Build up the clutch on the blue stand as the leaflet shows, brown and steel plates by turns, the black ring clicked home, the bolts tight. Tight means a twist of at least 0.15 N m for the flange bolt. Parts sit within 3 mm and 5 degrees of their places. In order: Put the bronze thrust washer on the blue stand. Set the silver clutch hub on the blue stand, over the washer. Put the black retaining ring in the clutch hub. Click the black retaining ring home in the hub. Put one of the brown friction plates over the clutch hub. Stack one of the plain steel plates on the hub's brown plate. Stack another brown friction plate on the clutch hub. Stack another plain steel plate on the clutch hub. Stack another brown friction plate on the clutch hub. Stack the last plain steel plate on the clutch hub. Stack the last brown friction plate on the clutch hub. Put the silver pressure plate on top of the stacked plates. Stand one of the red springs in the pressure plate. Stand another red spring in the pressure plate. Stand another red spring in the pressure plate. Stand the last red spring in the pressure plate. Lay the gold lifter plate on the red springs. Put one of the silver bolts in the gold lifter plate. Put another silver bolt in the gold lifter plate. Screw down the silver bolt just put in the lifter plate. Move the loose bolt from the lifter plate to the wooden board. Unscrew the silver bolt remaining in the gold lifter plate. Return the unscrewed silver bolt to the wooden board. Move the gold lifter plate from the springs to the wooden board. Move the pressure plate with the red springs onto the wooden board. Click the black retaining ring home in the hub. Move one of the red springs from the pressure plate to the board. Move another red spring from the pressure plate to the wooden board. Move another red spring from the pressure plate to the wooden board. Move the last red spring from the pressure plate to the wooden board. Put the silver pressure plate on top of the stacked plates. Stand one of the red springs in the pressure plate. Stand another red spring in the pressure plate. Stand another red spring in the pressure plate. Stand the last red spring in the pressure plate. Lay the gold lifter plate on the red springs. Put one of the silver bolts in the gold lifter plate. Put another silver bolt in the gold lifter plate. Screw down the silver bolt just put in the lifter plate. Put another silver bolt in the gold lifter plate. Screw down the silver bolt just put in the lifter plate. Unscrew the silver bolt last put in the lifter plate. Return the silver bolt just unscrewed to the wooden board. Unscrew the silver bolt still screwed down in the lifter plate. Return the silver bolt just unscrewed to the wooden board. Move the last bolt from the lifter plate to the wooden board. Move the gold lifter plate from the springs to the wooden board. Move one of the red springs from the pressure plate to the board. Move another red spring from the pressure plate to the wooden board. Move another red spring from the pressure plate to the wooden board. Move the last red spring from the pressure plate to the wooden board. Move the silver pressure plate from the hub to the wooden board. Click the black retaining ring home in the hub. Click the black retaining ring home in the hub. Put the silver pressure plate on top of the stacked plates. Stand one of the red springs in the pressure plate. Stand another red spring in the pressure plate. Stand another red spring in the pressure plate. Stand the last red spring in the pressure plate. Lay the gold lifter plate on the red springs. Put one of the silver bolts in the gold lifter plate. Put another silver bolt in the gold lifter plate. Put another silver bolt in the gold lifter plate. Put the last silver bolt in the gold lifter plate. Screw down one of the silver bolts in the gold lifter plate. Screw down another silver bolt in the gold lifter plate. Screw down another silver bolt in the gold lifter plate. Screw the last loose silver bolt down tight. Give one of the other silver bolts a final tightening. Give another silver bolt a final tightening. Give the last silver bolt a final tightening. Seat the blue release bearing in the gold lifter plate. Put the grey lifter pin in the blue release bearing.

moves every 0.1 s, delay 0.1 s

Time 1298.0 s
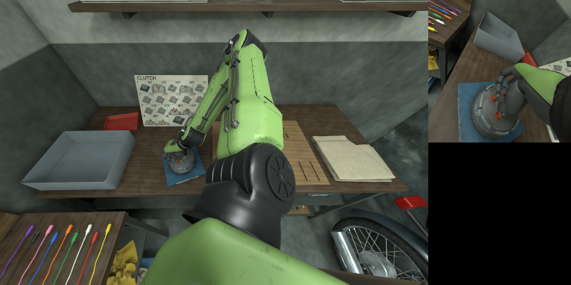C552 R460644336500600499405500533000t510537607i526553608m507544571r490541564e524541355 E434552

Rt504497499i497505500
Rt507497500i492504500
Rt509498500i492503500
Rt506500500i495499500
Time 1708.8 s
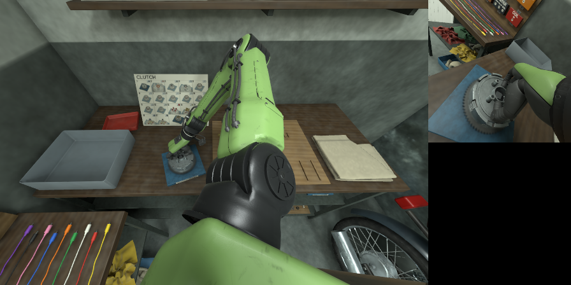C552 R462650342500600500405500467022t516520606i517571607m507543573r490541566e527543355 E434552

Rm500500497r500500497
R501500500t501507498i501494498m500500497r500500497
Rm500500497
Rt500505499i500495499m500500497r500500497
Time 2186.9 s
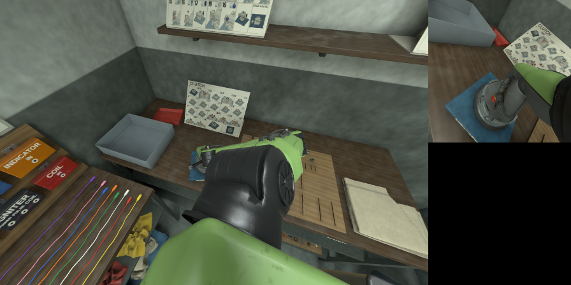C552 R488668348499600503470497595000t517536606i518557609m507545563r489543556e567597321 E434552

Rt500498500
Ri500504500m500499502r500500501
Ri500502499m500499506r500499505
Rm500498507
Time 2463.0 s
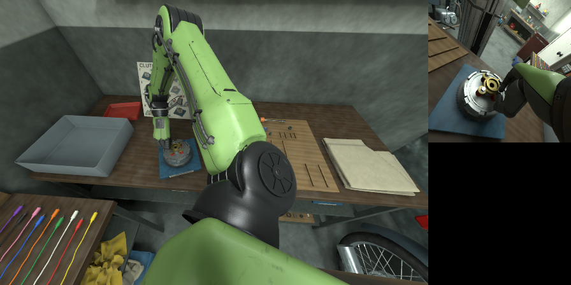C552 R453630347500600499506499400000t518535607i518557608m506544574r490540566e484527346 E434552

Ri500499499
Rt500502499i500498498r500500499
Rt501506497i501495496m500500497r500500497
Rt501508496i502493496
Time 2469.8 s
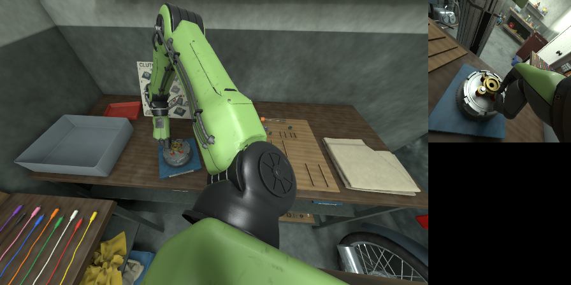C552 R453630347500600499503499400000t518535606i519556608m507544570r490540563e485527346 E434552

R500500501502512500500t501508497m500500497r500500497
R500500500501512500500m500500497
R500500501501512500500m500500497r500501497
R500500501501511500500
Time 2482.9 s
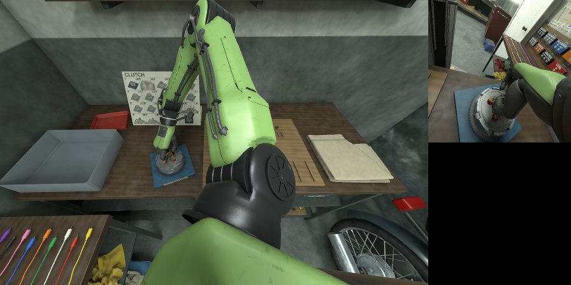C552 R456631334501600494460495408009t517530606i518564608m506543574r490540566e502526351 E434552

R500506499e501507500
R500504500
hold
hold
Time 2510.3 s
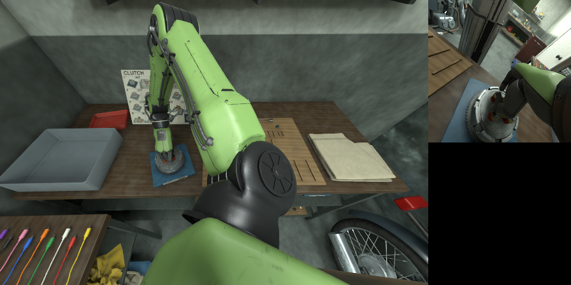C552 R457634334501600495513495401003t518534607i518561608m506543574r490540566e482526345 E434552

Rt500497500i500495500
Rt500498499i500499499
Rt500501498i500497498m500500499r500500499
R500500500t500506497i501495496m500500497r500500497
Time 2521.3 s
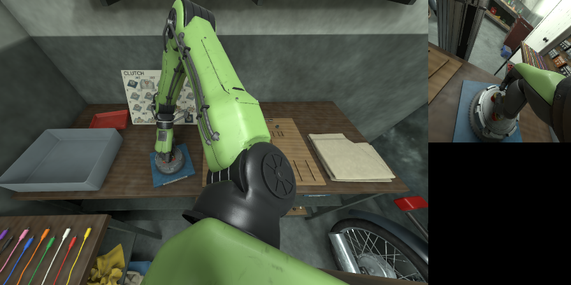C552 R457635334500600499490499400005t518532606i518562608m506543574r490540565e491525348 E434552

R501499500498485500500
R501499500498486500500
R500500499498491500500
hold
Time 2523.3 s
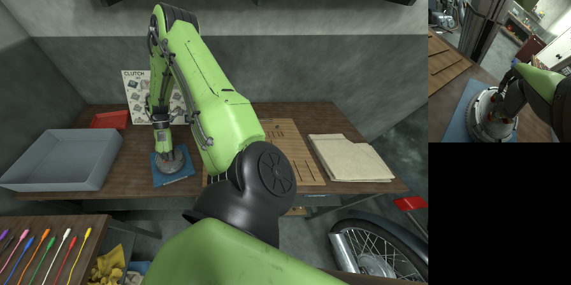C552 R457635334501600496511496401000t518535606i520556608m506544568r490540559e482526345 E434552

R501501501503516500500m500500497r500501498
R500500501503517500500
R499500501501517500500
R500500501500517500500m500501498r500501499
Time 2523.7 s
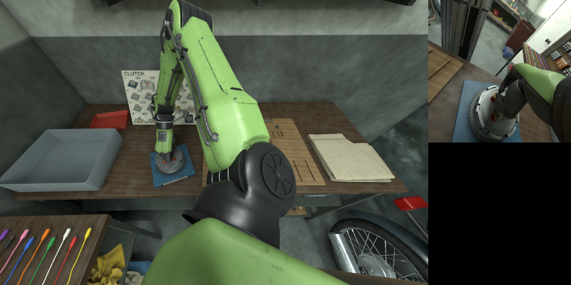C552 R457635334501600500487500401000t518535606i519555608m506544565r490541557e489525348 E434552

R500500501500517500500
R500500501500517500500
R500500501499517500500
R500500501498517500500
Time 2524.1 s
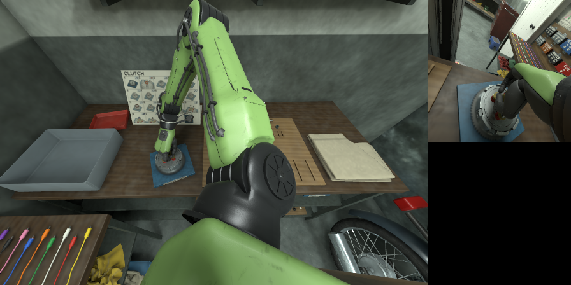C552 R457635334501600499463499407000t518535606i519555608m506545563r490542556e498526350 E434552

R500500502497516500500
R500500502496516499500
R500500501495517499500
R500501502495517499500
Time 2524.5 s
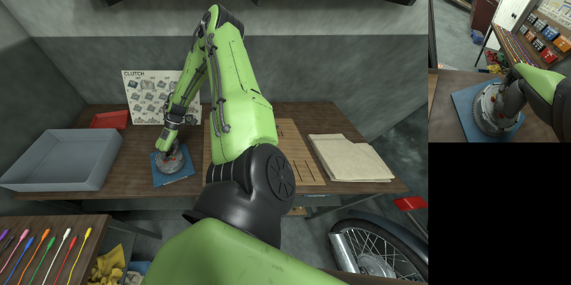C552 R457635335501600494441496420000t518535606i519556608m506545563r490542556e507529353 E434552

R500501502494516498500
R500501501494515498500t500506497i501494497r500501500
R500501501496509499500t500502499i500498499r500501500
R500500501499503500500t500499500i500501500r500499500
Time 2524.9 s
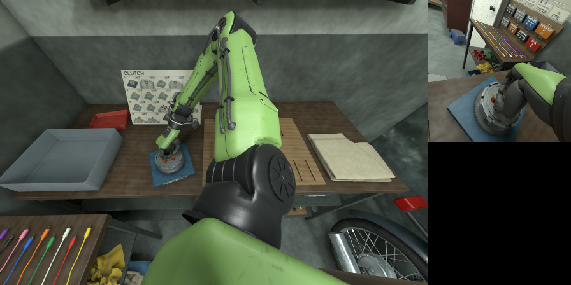C552 R456635335501599486424491436000t518535606i519556608m506545563r490543556e515532354 E434552

Rt500497500i500502500r500499500
R500500500t500496501i500504500
Rt500498501i499505500m500499503r500499502
Rm500500506r500499505
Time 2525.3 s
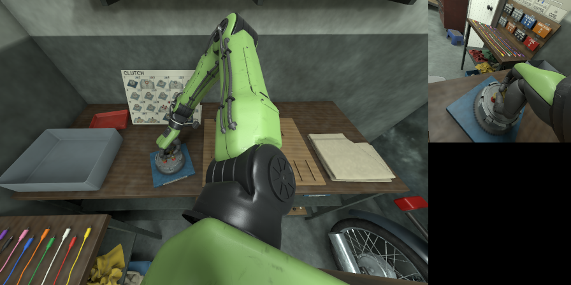C552 R457635335501599485423491436004t518532606i519559608m506545563r490542556e516533354 E434552

Rm500500506r500499505
Rm500500506r500499506
Rm500500502r500499505
Rm500500502
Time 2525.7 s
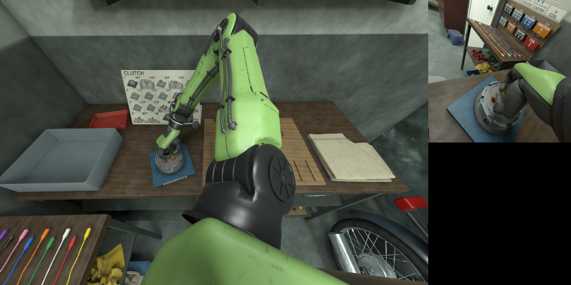C552 R457635335501599485423491436005t518532607i518562608m506544570r490540563e516533354 E434552

Rm500500502r500500502
Rr500500501
R500500500501499500500m500500502
R500500499503493500500m500500502
R500499499505487501500
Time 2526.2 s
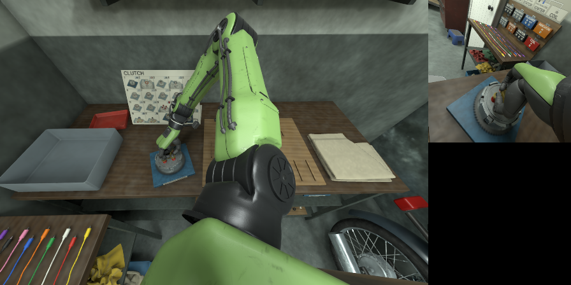C552 R457635335501599486425492435005t518532607i518562608m506544572r490540566e516533354 E434552

R500499499506484502500
R500500499505484502500m500500501
R501500499504484501500
R500500499504483501500
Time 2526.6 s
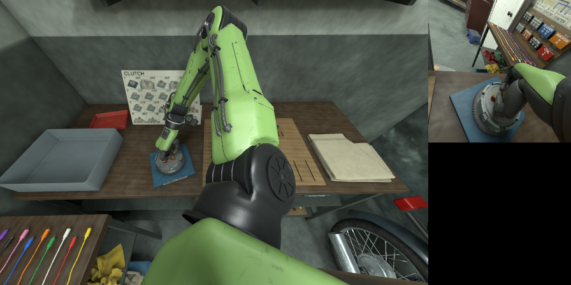C552 R457635335501600494442496419005t518532607i518562608m506543574r490540566e509529353 E434552

R500500499504483501500
R500500499503484501500
R500499499502484500500
R501500499501483500500
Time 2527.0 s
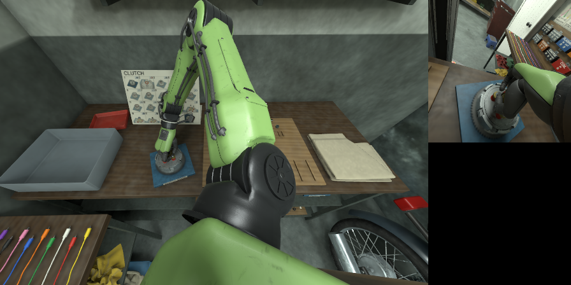C552 R457635335500600499464499407005t518532607i518562608m506543574r490540566e500527351 E434552

R501500499501483500500
R500500499500484500500
R500500499499484500500
R500500500498483500500
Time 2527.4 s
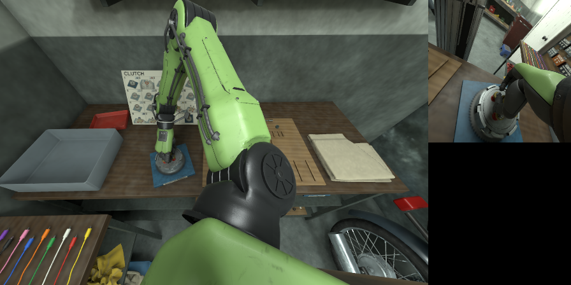C552 R457635334500600499489499401005t518532607i518562608m506543574r490540566e491525348 E434552

R500499500498483500500
R500500500497485500500
R500500499498491500500
hold
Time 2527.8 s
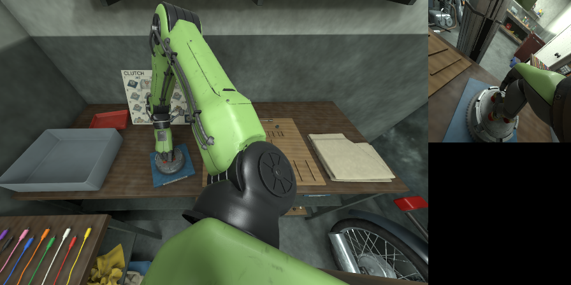C552 R457635334500600496512496401005t518532607i518562608m506543574r490540566e483526345 E434552

hold
Rt500504500i501495500
Rt500505500
R500500500i501494500
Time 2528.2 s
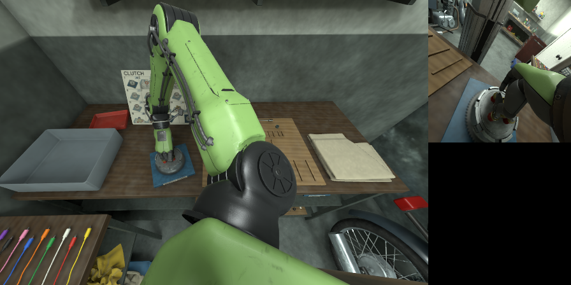C552 R457635334500600495513495401002t518534607i518560608m506543574r490540566e482526345 E434552

Rt500498500i501494500
Ri500497499
Rt500500498i500497498m500500499
Rt500505497i500495496m500500497r500500497
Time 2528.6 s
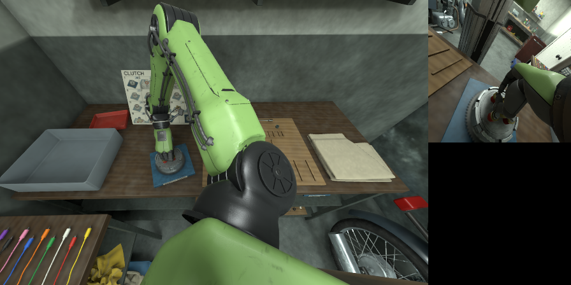C552 R457635334501600495513495401001t518534607i519555609m506544574r490540566e482526345 E434552

Rt501507496i502493495
Rm500500497r500500497
Rt501508496i502491495m500500497r500500497
R500500500500501500500m500500497
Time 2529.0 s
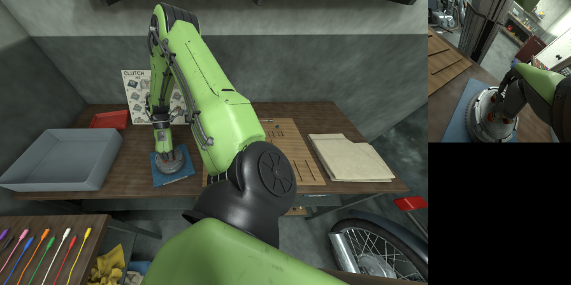C552 R457635334501600495513495401000t518535606i520555608m506544571r490540563e482526345 E434552

R500500500501506500500m500500497r500500497
R500500501503512500500m500500497r500501497
R500500501503516500500
R500500501502516500500m500500497r500501498
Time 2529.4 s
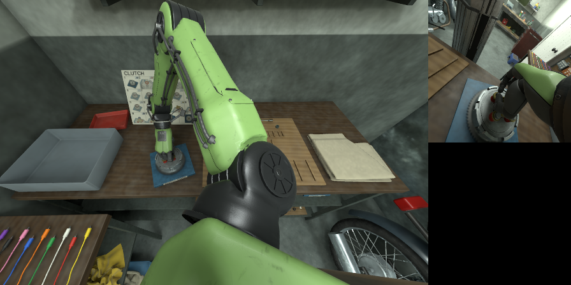C552 R457635334500600498501498400000t518535606i520555608m506544567r490541559e485526346 E434552

R500500501501516500500
R500500501501516500500m500500497r500501498
R500500501500516500500
R500500501499516500500
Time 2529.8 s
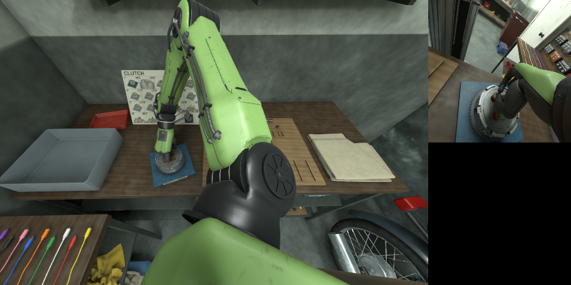C552 R457635334500600500477500403000t518535606i520555608m506544564r490542557e493526349 E434552

R500500501499516500500m500501499r500501499
R500500501498516500500
R501500502497516499500
R500500501497516499500
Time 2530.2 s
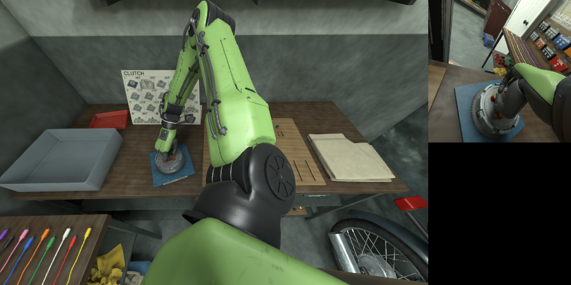C552 R457635335500600497454498411000t518535606i520555608m506545562r490543556e502527351 E434552

R500500501497516499500
R501500502496516499500
R501500502495516498500
R500501501495515498500t500506497i500493496
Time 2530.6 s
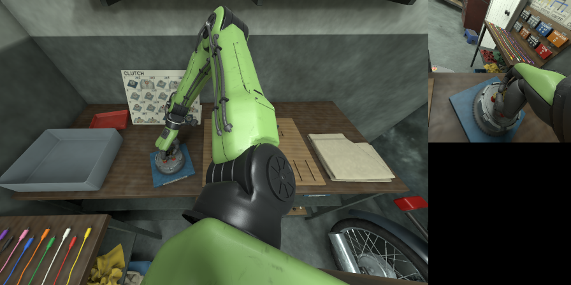C552 R457635335501600491435494425000t518535606i520555609m506545562r490543555e510530353 E434552

R501500501497509499500t500502499i500498499
Rt500499500i500501500
Rt501497500i501502500
Rt500495502i500503500
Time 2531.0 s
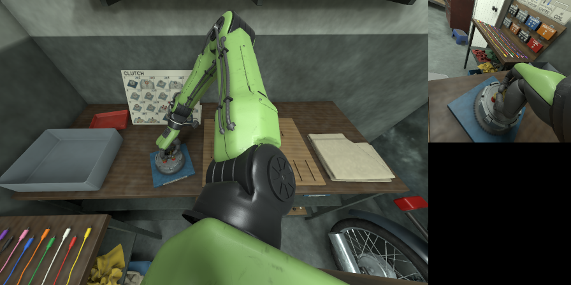C552 R457635335502599487427493432000t518535606i519556609m506545562r490543555e514532354 E434552

Rt500497500i500504500
Rt499500500i500504500m500499503r500499503
R500500499i499503499m500499506r500499505
Rm500500507r500499506
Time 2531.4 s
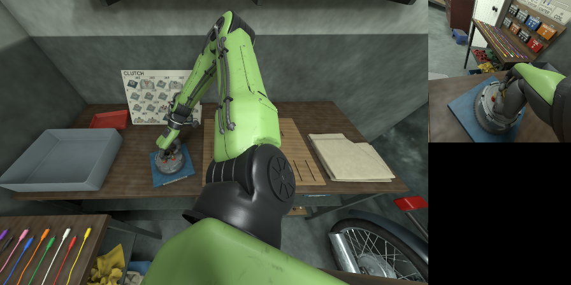C552 R457635335502599487427492432005t518532606i519561609m506544564r490542557e514532354 E434552

Rm500500506r500499506
Rm500500506r500499505
Rr500499504
hold
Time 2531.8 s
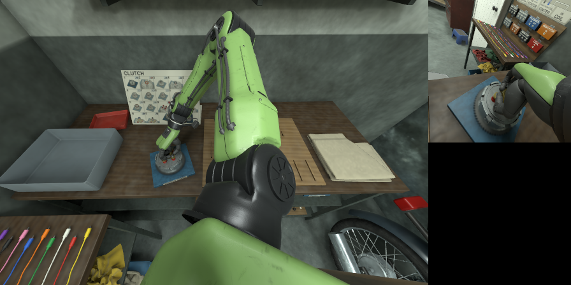C552 R457635335502599487427493432005t518533606i518562608m506544572r490541564e514532354 E434552

R500500500501499500500
R500500500502494501500
R500499499504488502500
R500499499505485503500
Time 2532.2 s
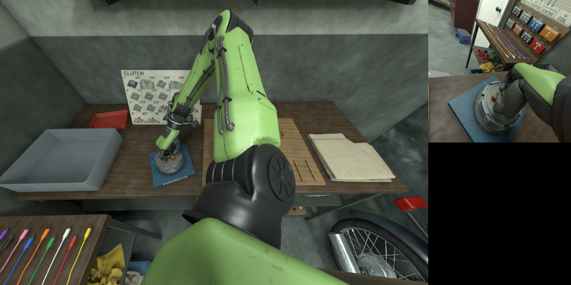C552 R457635335501599490431493428005t518533606i518562608m506544574r490540566e513531353 E434552

R500500499505484502500
R500500499504484501500m500500501
R500499499504484501500
R500500499503484501500
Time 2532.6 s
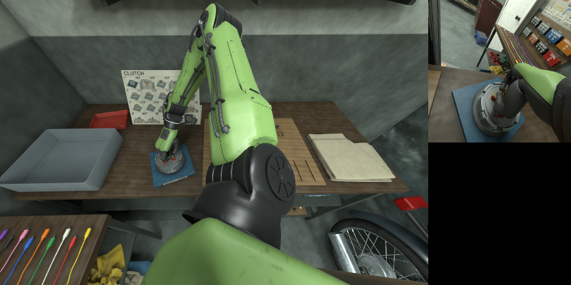C552 R457635335500600497451497413005t518533606i518562608m506544574r490540566e506528352 E434552

R500500499502485500500
R500500499501485500500
R500499499501484500500
R500500499500484500500
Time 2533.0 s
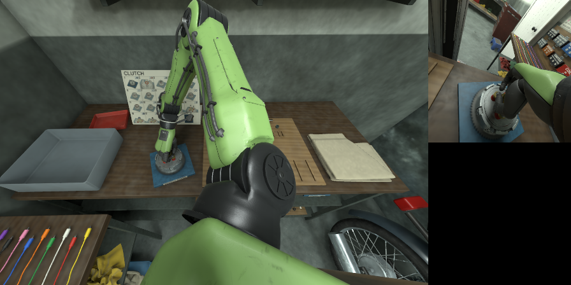C552 R457635335500600499472499404005t518533606i518562608m506544574r490540566e498526350 E434552

R500500499500484500500
R500500500499484500500
R500500500498484500500
R501500499498485500500
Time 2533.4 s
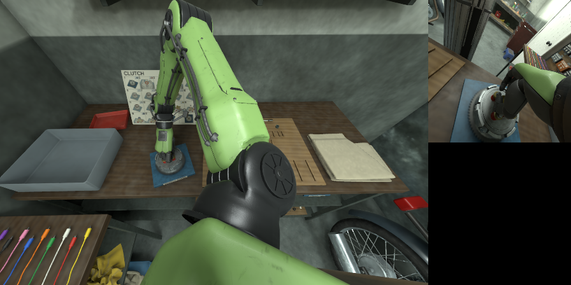C552 R457635334500600498496498400005t518533606i518562608m506544574r490540566e489526347 E434552

R500500500497486500500
R500500500498491499500
hold
R500500499500500500500
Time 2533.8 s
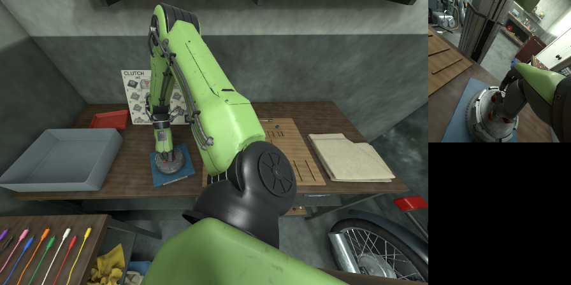C552 R457635334501600495513495401005t518533606i518562608m506544574r490540566e483527345 E434552

Rt500504500i500496500
Ri500495500
Rt500504500i500495500
Rt500501500i501495500
